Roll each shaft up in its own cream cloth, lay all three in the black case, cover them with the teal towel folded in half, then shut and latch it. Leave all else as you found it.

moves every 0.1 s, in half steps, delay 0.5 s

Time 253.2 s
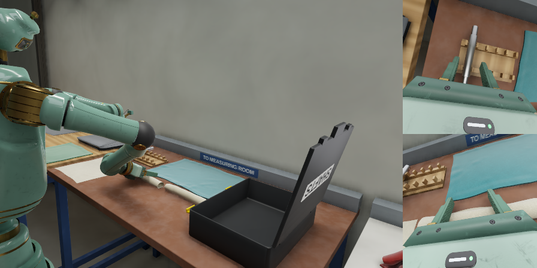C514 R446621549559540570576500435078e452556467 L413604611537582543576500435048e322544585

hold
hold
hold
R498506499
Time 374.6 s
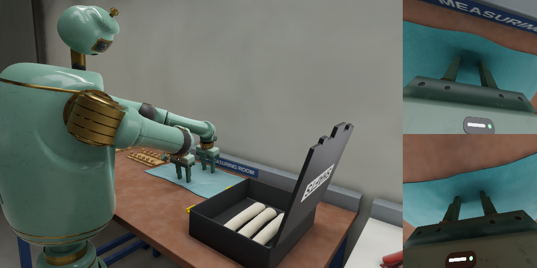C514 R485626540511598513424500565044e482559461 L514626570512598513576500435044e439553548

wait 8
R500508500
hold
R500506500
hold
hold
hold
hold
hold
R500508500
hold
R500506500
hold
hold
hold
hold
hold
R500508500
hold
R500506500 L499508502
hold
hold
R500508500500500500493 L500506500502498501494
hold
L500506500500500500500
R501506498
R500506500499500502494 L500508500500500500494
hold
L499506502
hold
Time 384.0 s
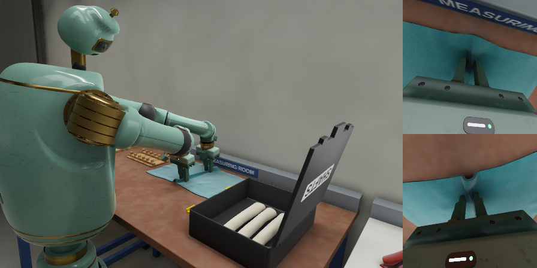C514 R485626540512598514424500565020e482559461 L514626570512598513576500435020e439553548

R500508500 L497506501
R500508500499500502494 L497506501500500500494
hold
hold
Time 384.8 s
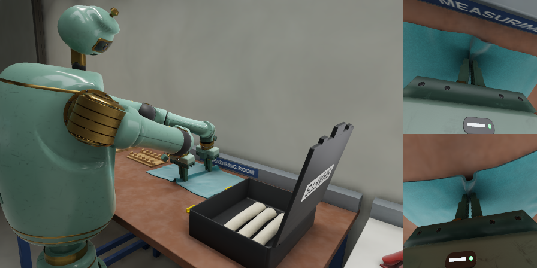C514 R485626540511598514424500565008e482559461 L514626570512598513576500435007e439553548

R501508498
hold
hold
hold
hold
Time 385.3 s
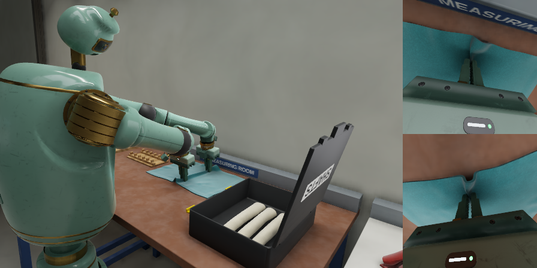C514 R485626540511598514424499565008e482559461 L514626570511598514576500435004e440553547

hold
hold
hold
hold
R501506498
hold
R501508498
hold
hold
hold
hold
hold
hold
R501506498
hold
R501508498
hold
hold
hold
hold
hold
R501506498 L499508502
hold
R501508498 L499506502
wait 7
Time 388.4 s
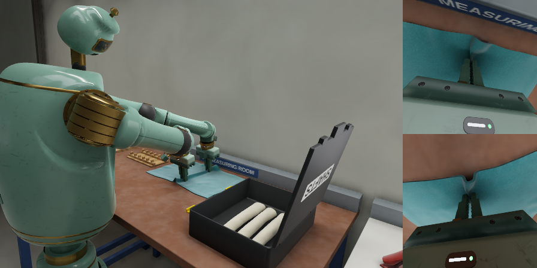C514 R485626540511598514424499565008e482559461 L514626570511598513576500435004e439553548

hold
hold
hold
hold
R501506498
hold
R501508498
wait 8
R501506498
hold
hold
hold
hold
hold
hold
hold
R500500500
hold
R500502500500500500495
hold
hold
R500500500
hold
hold
hold
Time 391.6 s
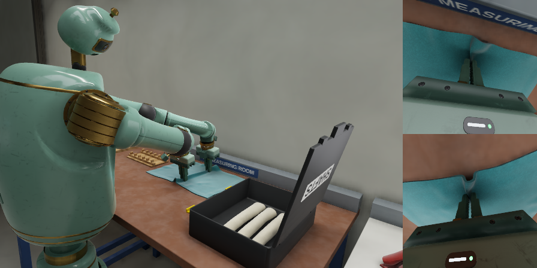C514 R485626540511598514424500565004e482559461 L514626570511598513576500435004e439553548

R500500500500500500510
R500500500500500500509
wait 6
R500502500500500500494
R500502500500500500494
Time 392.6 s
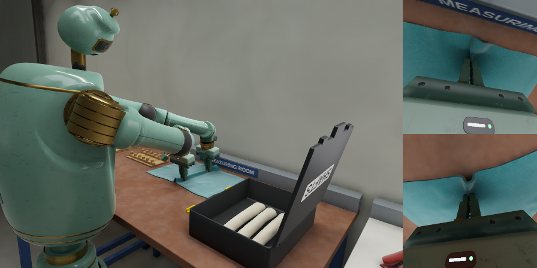C514 R485626540511598514424499565004e482559461 L514626570511598513576500435004e439553548

hold
hold
hold
hold
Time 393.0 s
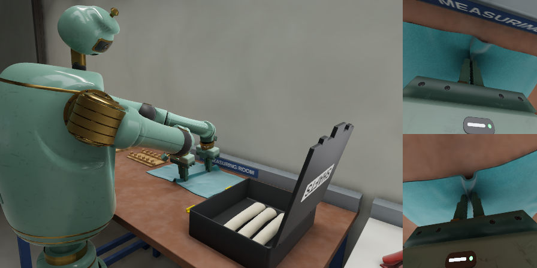C514 R485626540511598514424499565005e482559461 L514626570511598513576500435004e439553548

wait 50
L497504501
L497502501
R501496498498500499500 L497496501
R501488498 L497488501
R499480497 L497480501
R499476497 L496476498
R499476497 L497476496
R499476497 L498476499
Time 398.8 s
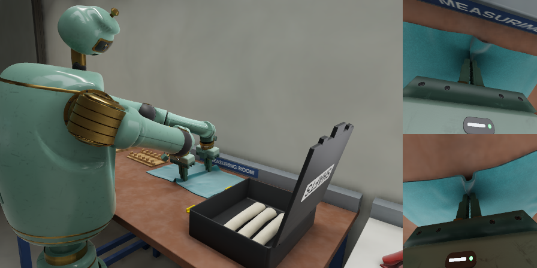C514 R485626540511598514424499565005e483559461 L514626570512598513576500435004e439553549

R499476497 L498474499
R499476497 L498474499
R499476497 L498476499
R498476499 L498476499
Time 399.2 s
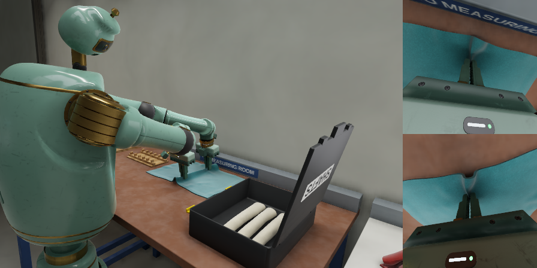C514 R485623539511598513424500565005e484558461 L514622570511598514576500435004e438551551

R498478499 L498478499
R499482497 L499482497
R499486497 L499488497
R499490497 L498490499500498500500
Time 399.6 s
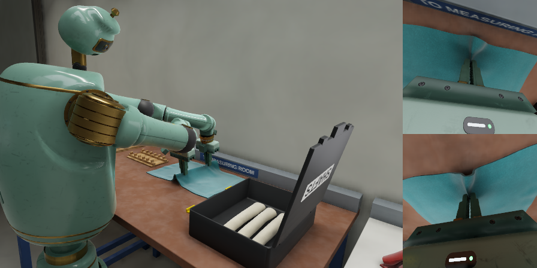C514 R485618539511598513424500565005e486556460 L513617570511598514576500435004e436549553

L498494499
hold
hold
hold
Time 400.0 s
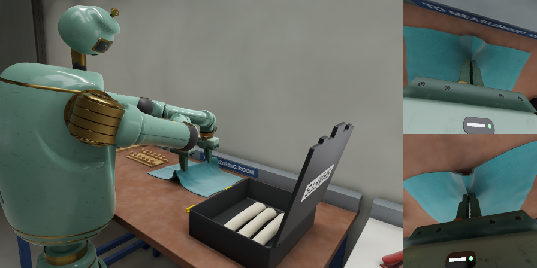C514 R485613539511598513424500565005e487554460 L513613570511598513576500435004e436547555

R498494499 L500494500
R498486499 L500486500
R500476500 L498474499
R500468500 L498466499
R498458499 L500458500
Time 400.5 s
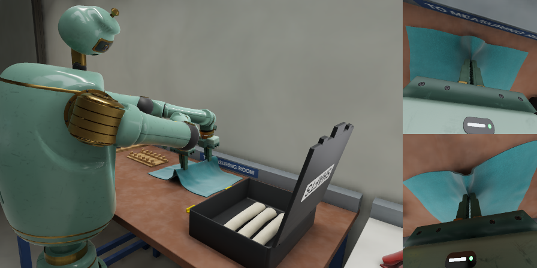C514 R485612539511598513424500565005e488553460 L513612570511598514577500436004e435546555

R498450499 L500452500
R498450499 L501448498
R498450499 L499450497
R500448500 L498448499
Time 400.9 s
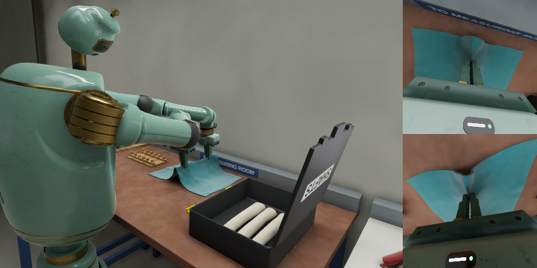C514 R485609539511598513424500565005e488552460 L513608570511598514577500436004e435545556

R500450500498500499500 L498450499
R498450499 L500448500
R497448496 L498448499
R498450495500498500500 L496448498498498499500e500466504
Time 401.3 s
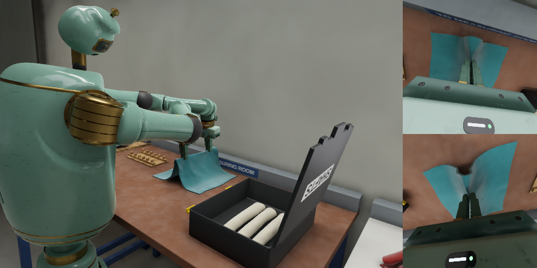C514 R485599539511598513424500565005e490547460 L513598570511598514576500436004e434541558

R497450494499496502500 L493450496499496502500
R495450493499496502500 L491450495499496502500
R496448491498494499500 L489450494500496500500
R495454488498494499500 L487452495498494499500
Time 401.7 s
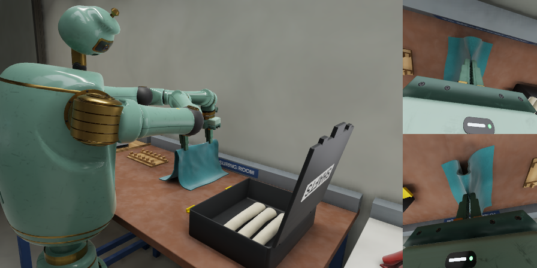C514 R485588539512598513424501565005e491541461 L513587570511598514576500436004e434535559

R493456487500492500500 L485456494498492499500
R492460485499492502500 L481460493500490500500
R490462481499490502500 L478462491499488502500
R490466479498488499500 L476464490497488501500
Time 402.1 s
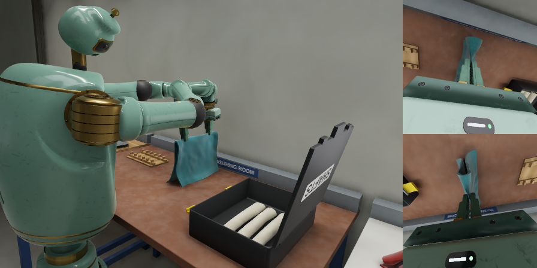C514 R485577537511599513422500563005e492535460 L512577569510599514578500437004e434529559

R490468479498488499500 L474466489497488501500
R490468479497488501500 L474468489499488502500
R489468478499488502500 L473468491499486502500
R489470478499488502500 L472470488499486502500
